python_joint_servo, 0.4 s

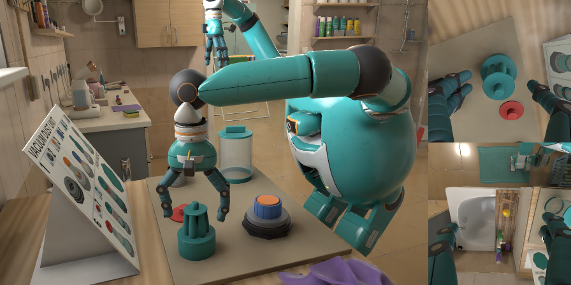R joints 37 134 22 108 -37 103 129, 319 -302 337, 0 0 -100, 0 100 0, 126, tips 0 -75 146, 12 74 147, -12 74 147. L joints 122 63 -98 67 -70 84 0, 626 288 100, 1 0 -100, 89 -46 1, 87, tips 0 53 145, 12 -51 147, -12 -51 146. Torso joints 405. Base. Camera 814 835 417, -37 -88 -30, -92 40 -3
right.servo_j([0.643, 2.344, 0.391, 1.883, -0.646, 1.799, 2.259])
right.gripper.move(0.126)
right.move_thumb(0.000, -0.075, 0.146)
right.move_index(0.012, 0.074, 0.147)
right.move_middle(-0.012, 0.074, 0.147)
left.servo_j([2.131, 1.098, -1.710, 1.165, -1.219, 1.459, -0.005])
left.gripper.move(0.087)
left.move_thumb(0.000, 0.053, 0.145)
left.move_index(0.012, -0.051, 0.147)
left.move_middle(-0.012, -0.051, 0.146)
torso.move(0.405)
base.move(0.000, 0.000, 0.000)

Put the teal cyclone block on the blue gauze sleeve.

right.servo_j([0.642, 2.344, 0.391, 1.884, -0.647, 1.799, 2.260])
left.servo_j([2.048, 1.090, -1.716, 1.196, -1.251, 1.364, 0.014])
left.move_middle(-0.012, -0.052, 0.146)
